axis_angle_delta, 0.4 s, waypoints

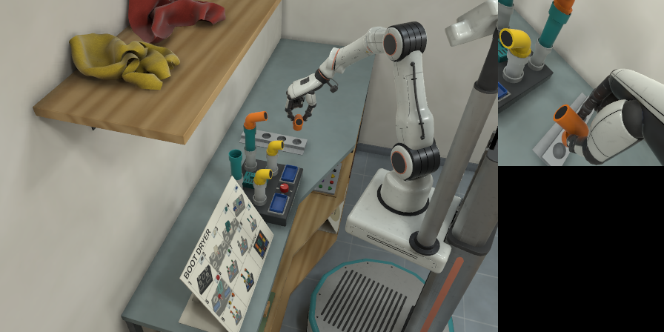R 582 -221 191, 1 -1 -100, 88 48 0, 15, tips 22 41 176, 22 92 177, 9 64 89, -15 60 80, -31 59 73. Base. Camera -90 1134 1283, 42 -61 -67, -83 -55 -2

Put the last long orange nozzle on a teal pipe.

position: -6.8 10.6 7.7; rotation: 0.02 0.03 1.00 22.9; gripper: 0.0; thumb: 0.3 2.6 -0.8; index: 0.4 -2.5 -0.8; middle: 0.0 -0.1 0.0; ring: 0.0 0.1 -0.1; little: 0.1 0.0 0.1
base: 0.0 0.0 0.0
